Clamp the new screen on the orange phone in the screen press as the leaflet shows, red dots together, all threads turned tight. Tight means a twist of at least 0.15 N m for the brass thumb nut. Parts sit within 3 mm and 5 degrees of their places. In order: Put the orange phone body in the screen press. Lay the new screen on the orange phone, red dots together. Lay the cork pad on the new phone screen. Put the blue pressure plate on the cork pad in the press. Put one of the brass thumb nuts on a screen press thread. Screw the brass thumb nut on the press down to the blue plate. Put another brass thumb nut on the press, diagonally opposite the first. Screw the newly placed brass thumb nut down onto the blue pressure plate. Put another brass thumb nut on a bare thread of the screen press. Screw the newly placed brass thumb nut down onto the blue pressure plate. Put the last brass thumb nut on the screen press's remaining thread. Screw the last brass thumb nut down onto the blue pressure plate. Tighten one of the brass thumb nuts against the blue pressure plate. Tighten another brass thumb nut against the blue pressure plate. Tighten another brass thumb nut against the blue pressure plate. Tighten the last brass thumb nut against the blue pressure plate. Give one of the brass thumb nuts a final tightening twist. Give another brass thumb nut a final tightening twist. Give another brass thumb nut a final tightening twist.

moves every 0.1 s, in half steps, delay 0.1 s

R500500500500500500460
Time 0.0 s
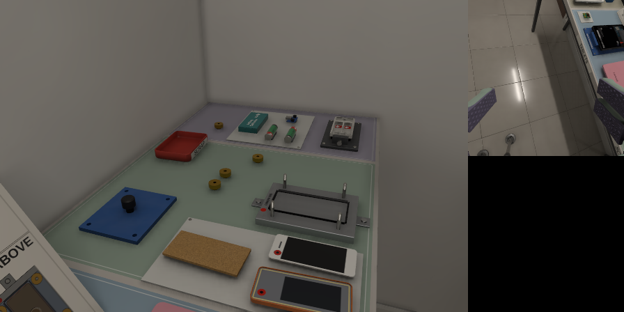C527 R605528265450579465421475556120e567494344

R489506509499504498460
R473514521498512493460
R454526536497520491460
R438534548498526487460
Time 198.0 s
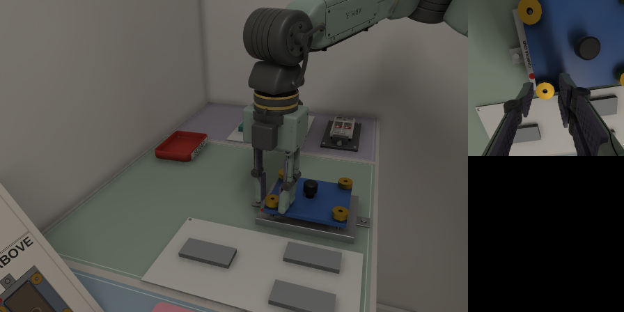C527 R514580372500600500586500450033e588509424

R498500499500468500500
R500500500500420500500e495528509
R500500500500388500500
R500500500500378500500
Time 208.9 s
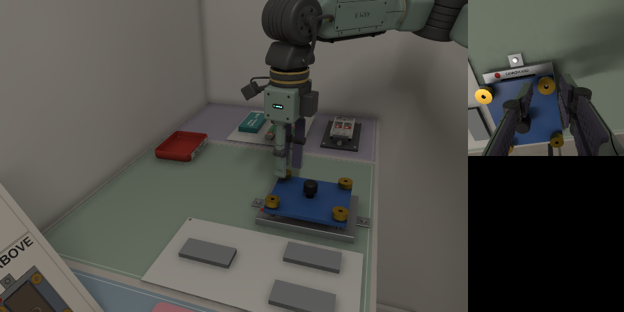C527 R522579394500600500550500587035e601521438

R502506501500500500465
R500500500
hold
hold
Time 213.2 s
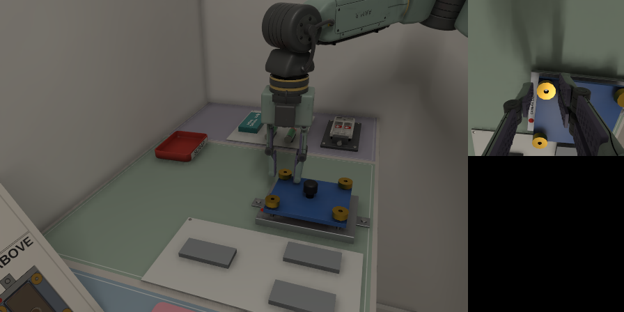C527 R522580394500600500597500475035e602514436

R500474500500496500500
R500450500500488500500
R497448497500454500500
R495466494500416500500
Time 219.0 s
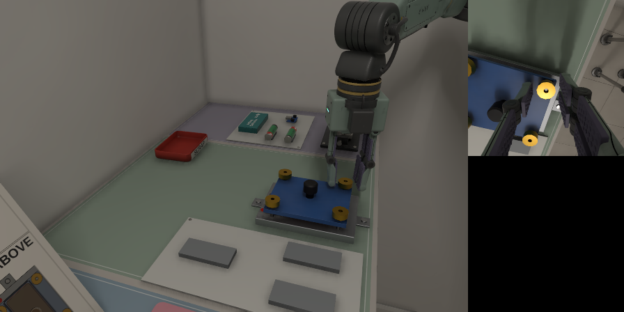C527 R547578385499600500600501493035e618510441

R487458467500434500500
R483476453500410500500
R480490448500400500500e441530487
R482498449500398500500
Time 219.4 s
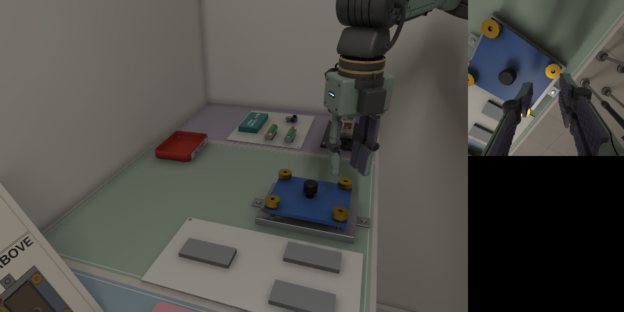C527 R545570377499600500591501542035e609513439

R482502449500398500500
R483512451500400500500
R483526453500404500500
R487540465500428500500
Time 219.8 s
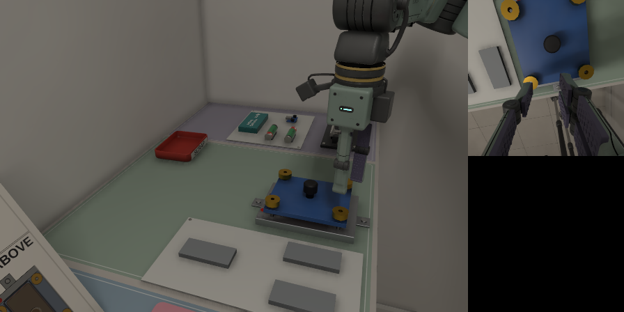C527 R541571368500600500546500589035e600517436

R495546482500464500497
R500538494500486500500
R501516498499498502466
R500504500
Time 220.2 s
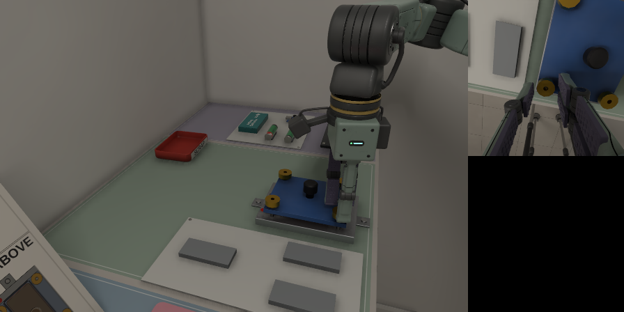C527 R539580363500600500512500599031e595523435

hold
hold
hold
R499500502500510500500
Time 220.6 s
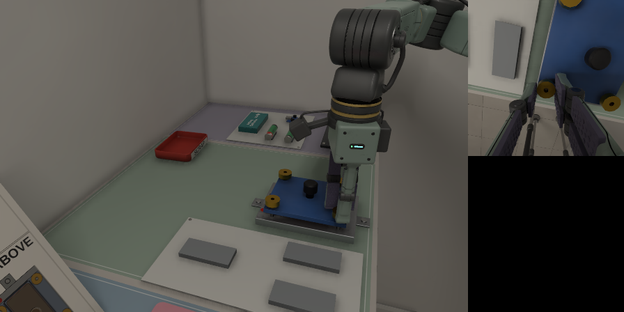C527 R540580363499600500513500599023e595523435

R499500502500526500500
R499500502500536500500e502496501
R499500502500540500500
R499500502501540498500
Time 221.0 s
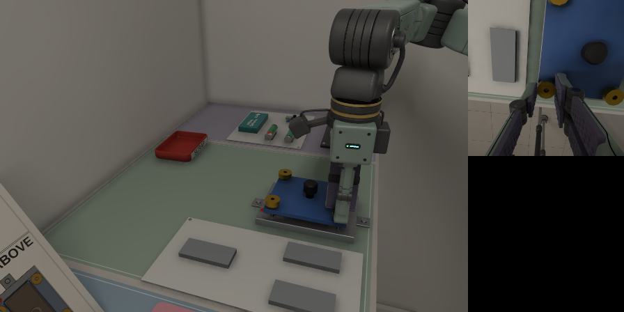C527 R539580363499600500527500596023e595523435

R499500502501542498500
R499500502500540500500
R502500501500540500500
R502500501500540500500
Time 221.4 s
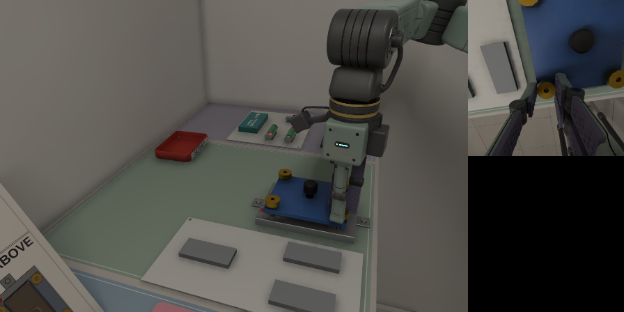C527 R539580363500600499553500585023e595521434

R502500501500540500500
R502500501500542500500
R502500501501540498500e501492498
R502500501501540498500
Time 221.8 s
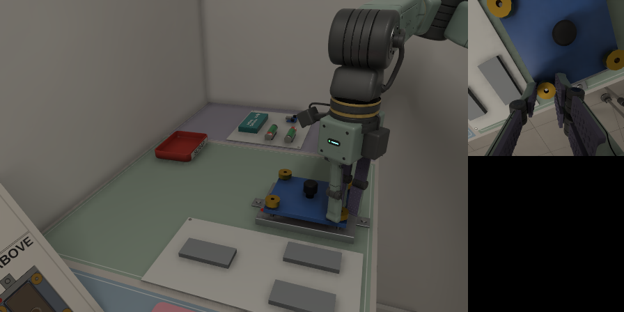C527 R539580363499600500577501563023e596518434

R502500501501540498500
R502500501500540500500
R502500501500540500500
R502500501500540500500
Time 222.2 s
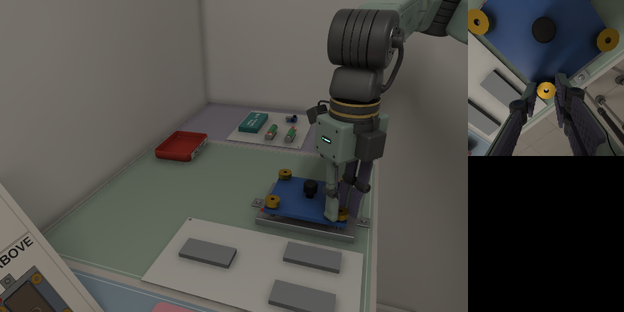C527 R539580363500600500591500542023e596516434

R502500501501540498500
R502498501501530498500
hold
R502498501500504500500
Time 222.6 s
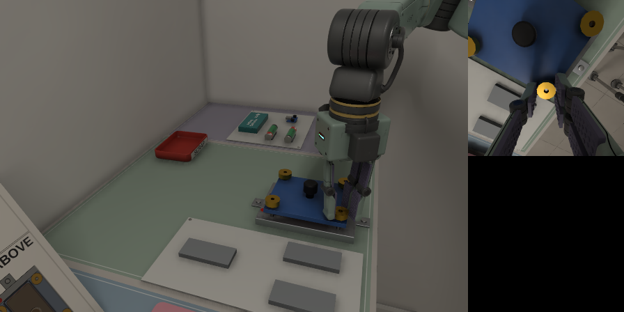C527 R539580363500600500598500517023e597514433

hold
R500500500
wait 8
R500500500500500500512
hold
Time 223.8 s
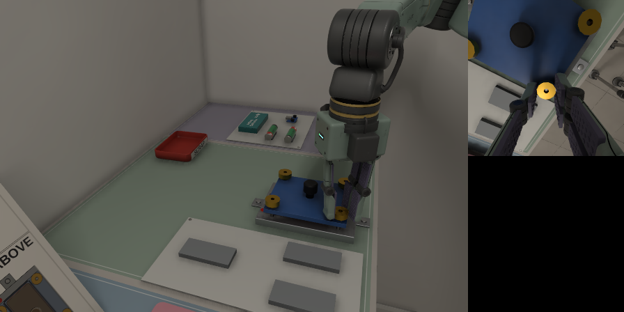C527 R539580363500600500599500516023e597514433

hold
hold
R500492500
R500472500
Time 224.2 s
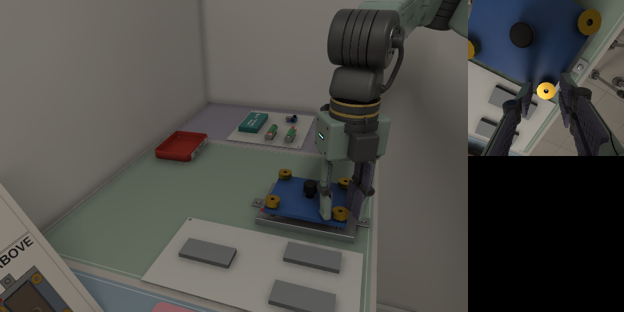C527 R539580363500600500599500516035e597514433

R495456503500496500500
R479456508500484500500
R461466513500474500500
R453484517501468498500
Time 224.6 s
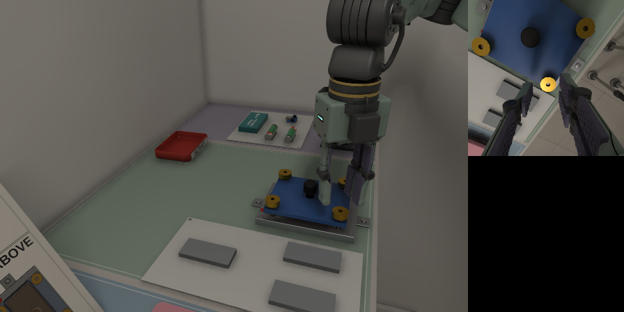C527 R537572364499600500598501521035e597511432

R453496517500466500500
R453500517500466500500
R451500519500464500500
R453502517501466502500
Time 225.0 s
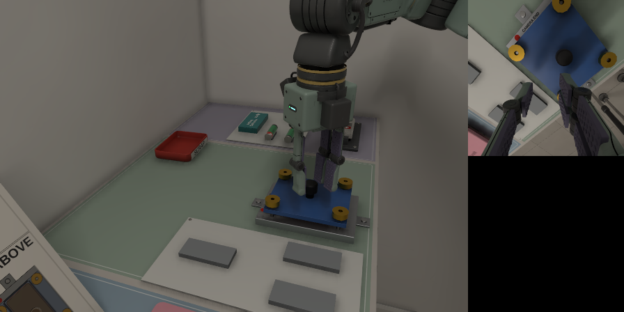C527 R527570368500600500590500544035e593513430

R453508517501466502500
R454522515499468502500
R460536515500472500500
R477544508500484500500
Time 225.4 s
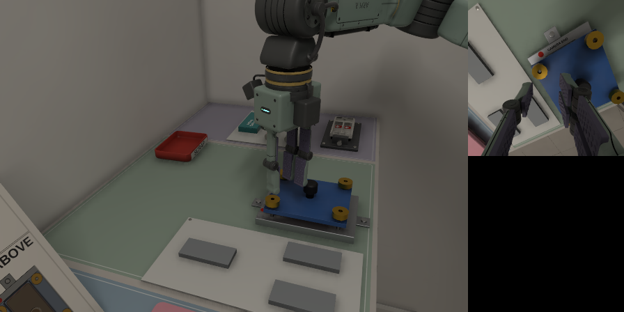C527 R516573372500600499574500567035e587519427

R491540503499494502497
R500524500
R502508501502500501465
hold
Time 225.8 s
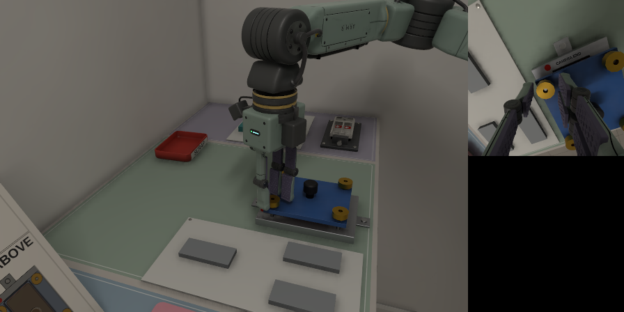C527 R514580373500600499571500571031e586522428

hold
hold
hold
hold
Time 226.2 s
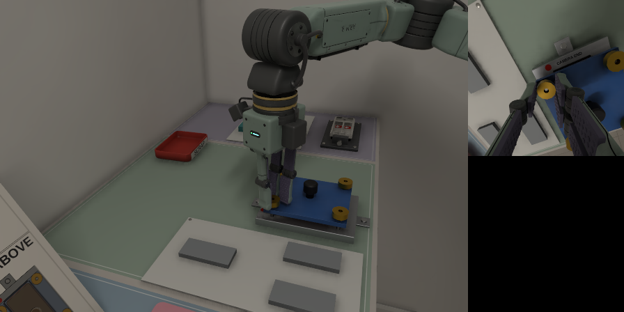C527 R514580372500600500571500571023e586521427

R502498501500504500500
R502498501500516500500
R501498502500530500500
R501498502500534500500
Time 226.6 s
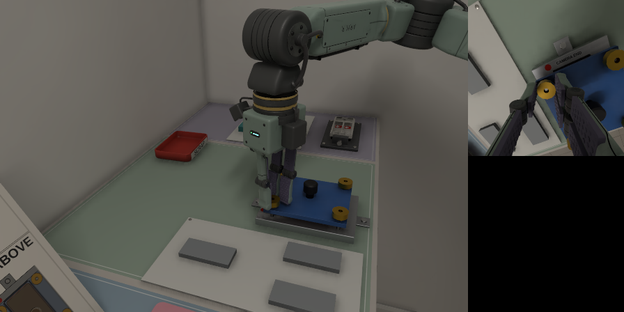C527 R514580372500600500575500566023e586521427

R501498502500536500500e500500500
R502500501500536500500
R502500501501536498500
R502500501501536498500
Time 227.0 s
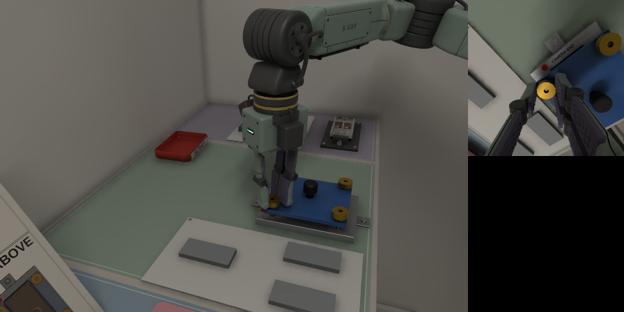C527 R514580372499600500588501548023e586521428

R502500501501536498500
R502500501500536500500
R502500501500534500500
R502500501500534500500
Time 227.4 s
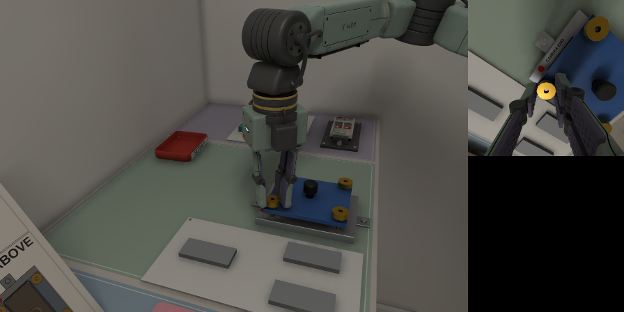C527 R514580372499600500598501522023e586519427

R502498501500536500500
R502498501501536498500
R502498501501530498500
R502500501500518500500
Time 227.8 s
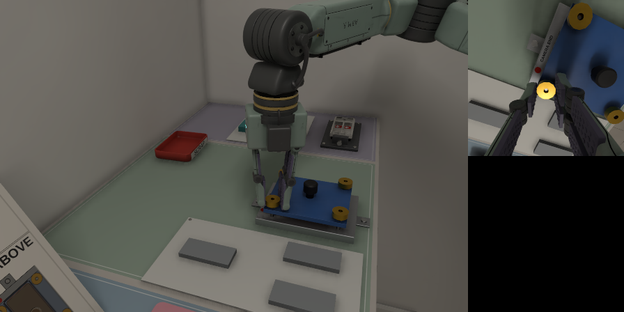C527 R514580372500600500600500498023e586517427

hold
hold
R502500501501502498512
hold
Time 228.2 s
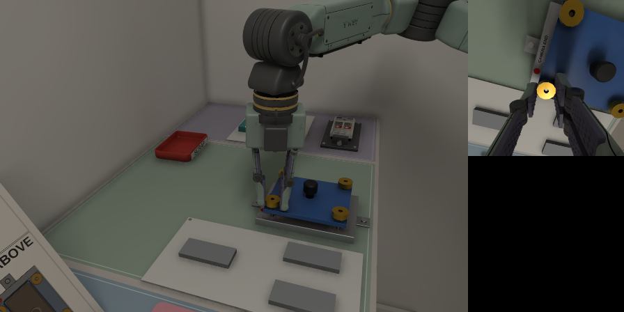C527 R514580372499600500600501493023e587517427

hold
hold
R500498500
R499482502
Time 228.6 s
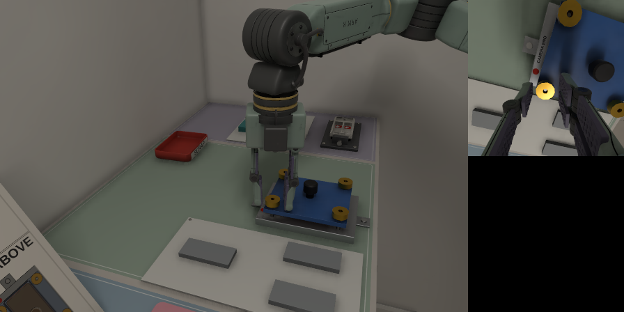C527 R514580372500600500600500492035e586517427

R501458502500498500500
R506450521499488502500
R516460544500474500500
R523478563500466500500
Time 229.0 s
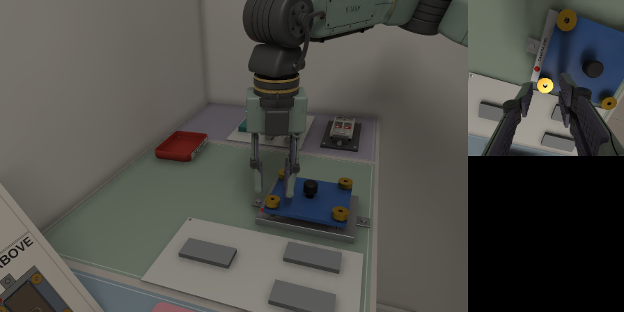C527 R515573374499600500600501496035e588514427

R524492566500464500500
R524510566500464500500e542522535
R523528563500464500500e540532535
R516542544501476498500
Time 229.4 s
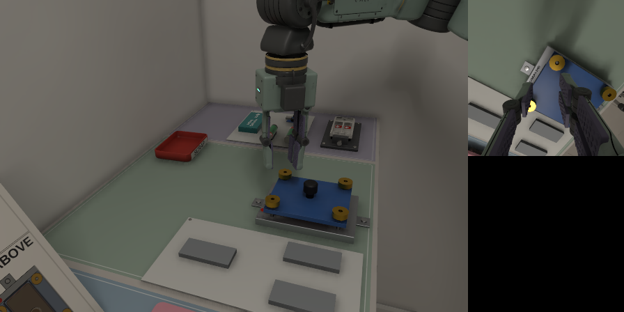C527 R520572389499600500597501525035e600518436

R508548523501488498497
R503536505
R502516501500500500465
hold
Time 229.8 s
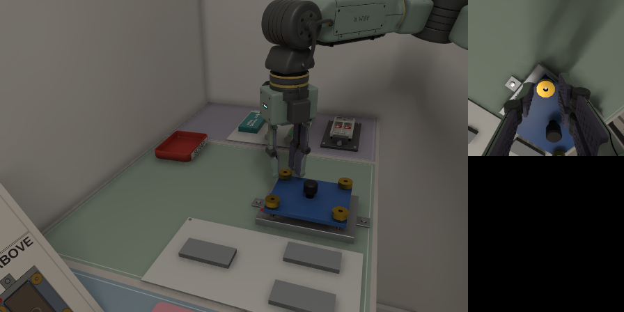C527 R522580394500600500594500533031e601521438

hold
hold
hold
R502500501500510500500
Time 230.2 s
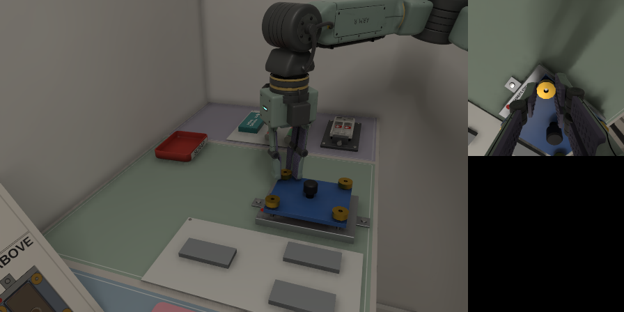C527 R522580394500600500594500533023e601521438

R502500501500522500500
R502500501500532500500
R502500501501536498500
R502500501501536498500
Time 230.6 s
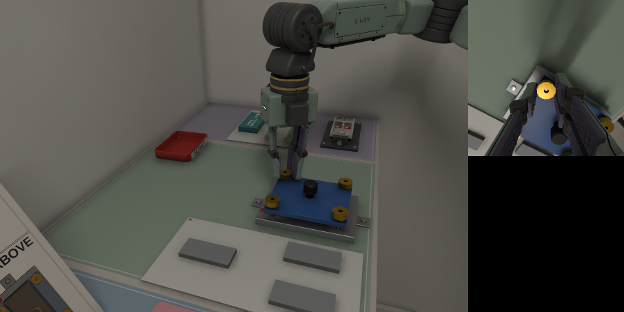C527 R522580394499600500598501518023e601520438

R502500499501536498500
R502500499500536500500
R502500499500536500500
R502498501498526499500
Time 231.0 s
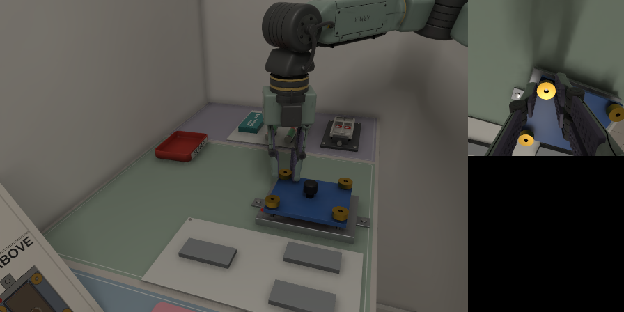C527 R522580394499600501600501493023e602519437

hold
hold
hold
hold
R502498501501502498512
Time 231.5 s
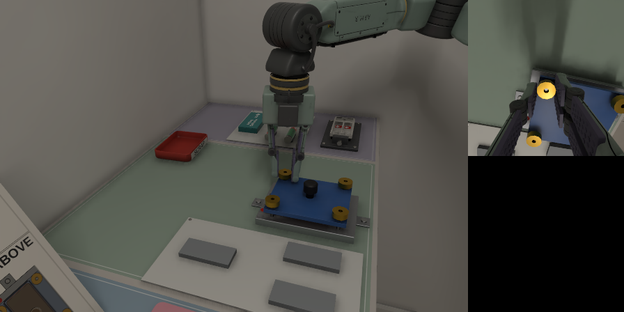C527 R522580394499600500599501486023e602518437

hold
hold
hold
hold
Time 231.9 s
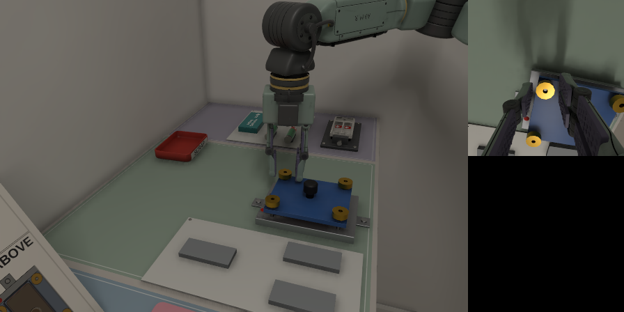C527 R522580394500600500599500485035e602518437

R500484500
R502462499500498500500
R512454495500488500500
R526458491500476500500
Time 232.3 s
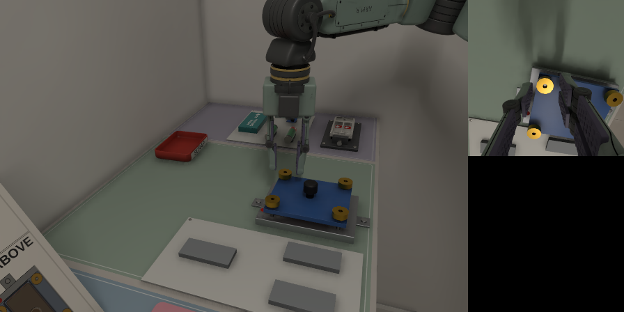C527 R522575394500600500599500486035e602516437

R536474486500470500500
R540488485500466500500e523506513
R539498487500464500500
R539502487500466500500
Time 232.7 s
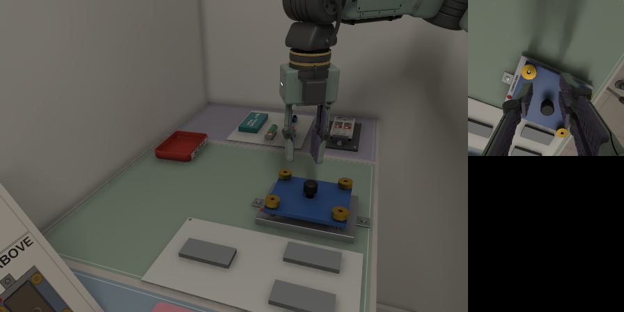C527 R531570391500600500599500513035e607515439

R540500485500466500500
R539500487500466500500
R538502486501466498500
R538504486501466498500
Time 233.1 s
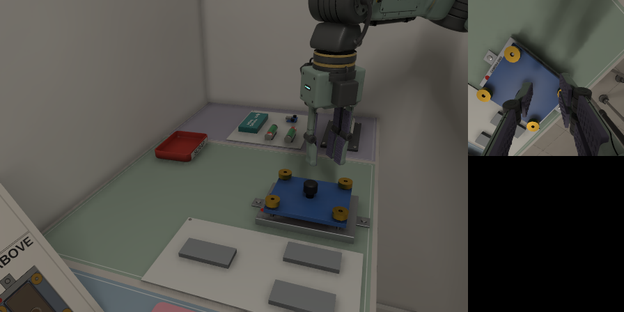C527 R540570388499600500593501538035e612516442

R538514486498466499500
R538528486498466499500
R526540491501478498500
R514546494501490498497
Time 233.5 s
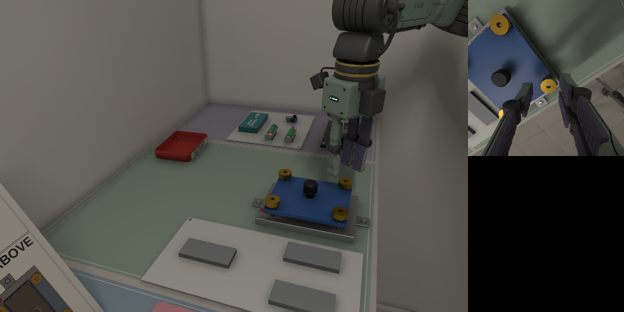C527 R547574385499600500583501556035e615519443

R503532497
R500514500500498500466
hold
hold
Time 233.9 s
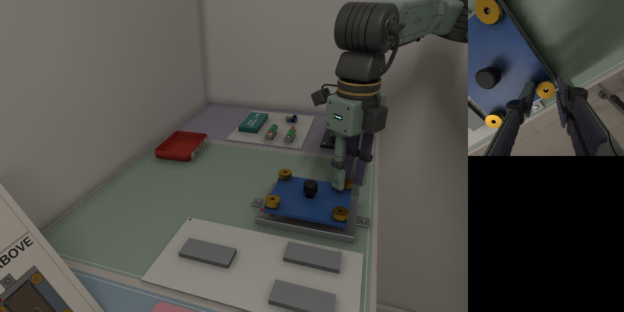C527 R547580384500600500581500559024e615522444

hold
R502500501500502500500
R502500501500510500500
R502500501500524500500
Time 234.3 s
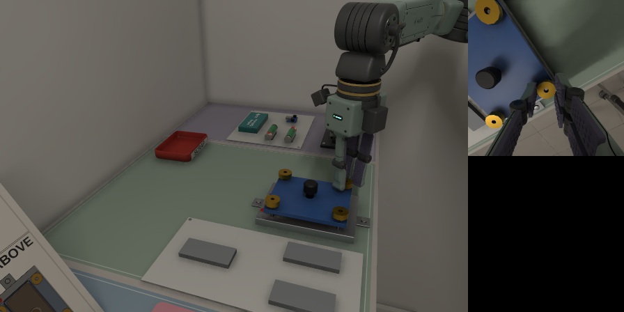C527 R547580385500600500582500557023e615522444

R502500501500532500500
R502500501500534500500e502498501
R502500501500536500500
R502500501501536498500
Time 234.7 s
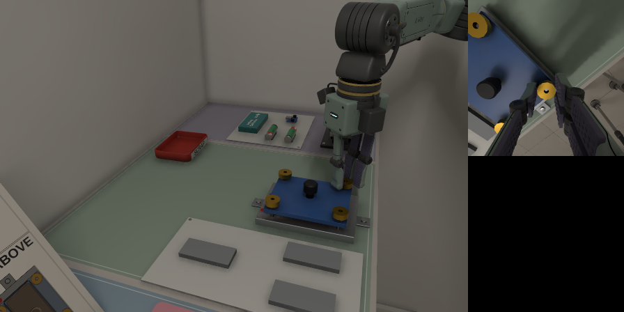C527 R547580385499600500593501537023e616521444

R502500499499536498500
R502500499500536500500
R502500501500526500500
hold
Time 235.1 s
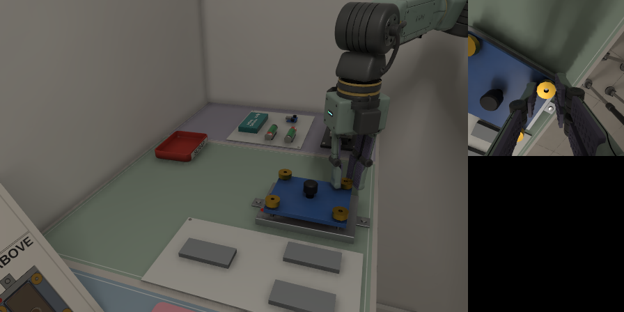C527 R547580385499600500599501515023e616519444

hold
R502500501500502500511
hold
hold
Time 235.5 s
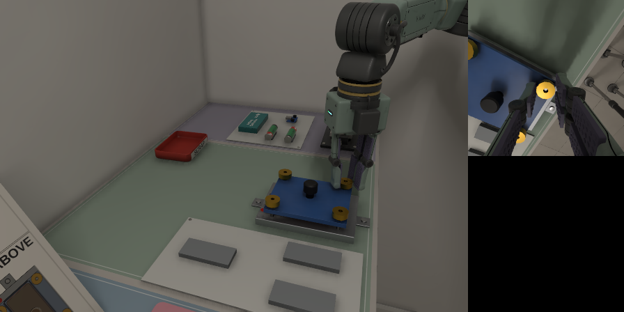C527 R548580385499600500599501514031e616519444

hold
R500498500
R500482500
R499462498500498500500
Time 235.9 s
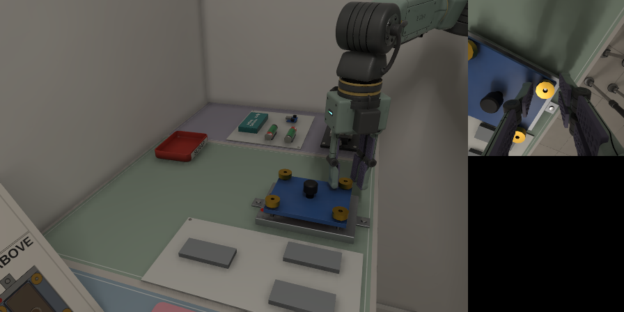C527 R548579385499600500599501513034e616518444

R493454488500488500500
R490460472501476498500
R486476462501468498500
R485490460500466500500
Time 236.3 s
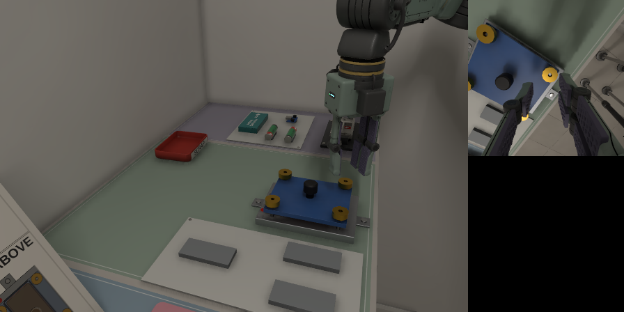C527 R546571381500600500597500525034e614515442

R485498460500466500500
R485500460500464500500
R485502460500464500500
R485502460499464502500
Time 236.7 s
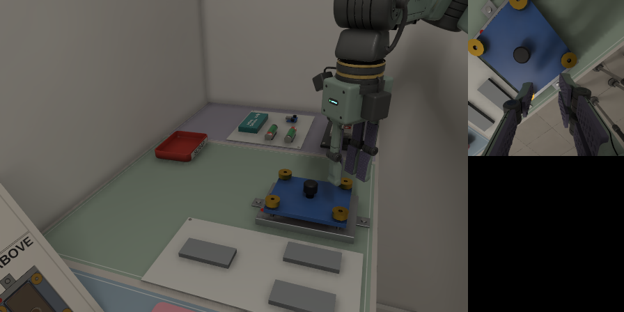C527 R542570371500600501585500552034e603516437

R487512461498466501500e463520485
R487528461498468499500e459528484
R490542472500476500500
R496546486
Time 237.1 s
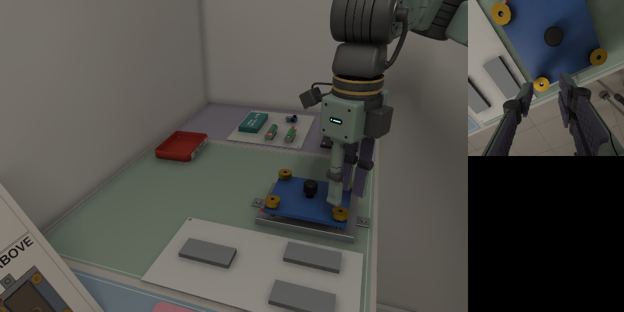C527 R540574364500600500572500569034e597519435

R501534498
R500514500500500500466
hold
R500500500
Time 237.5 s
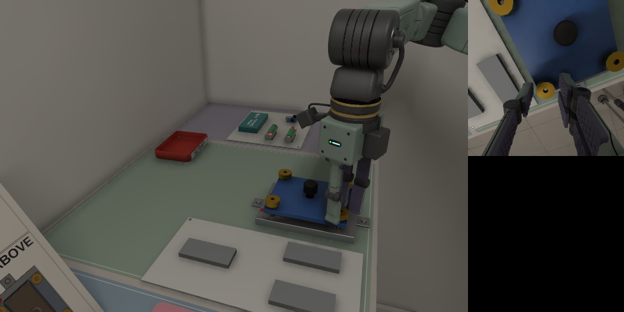C527 R539580363500600500570500571029e595522434

hold
hold
hold
hold
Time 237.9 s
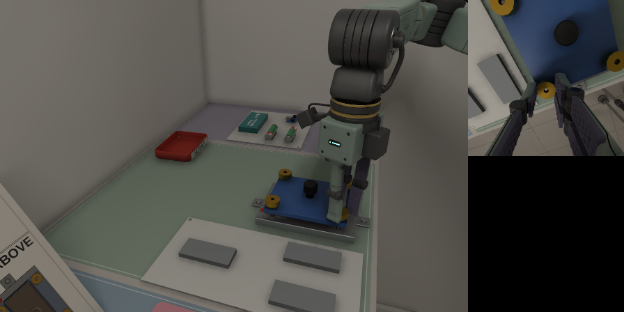C527 R539580363500600500571500571023e595522434

R500500500500510500500
R500500500500522500500
R502500501500532500500
R502500501500534500500
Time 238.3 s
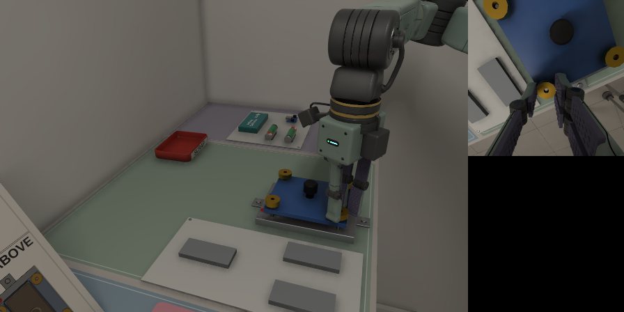C527 R539580363499600500579500561023e595521434

R502500501500534500500
R502500501501534498500
R502500501501536498500
R502500501500536500500
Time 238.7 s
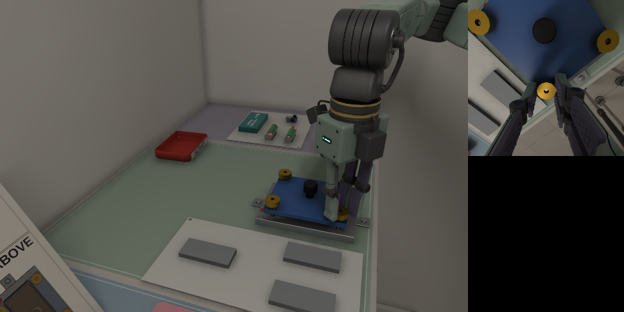C527 R539580363500600500592500540023e595519434

R502500501500524500500
hold
hold
hold
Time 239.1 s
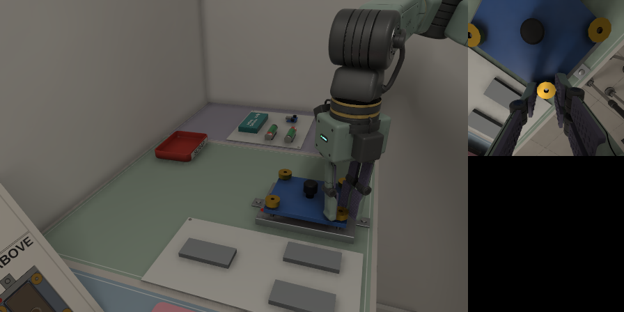C527 R539580363499600500595501531023e596518434

hold
R502500501500502500512
hold
hold
hold
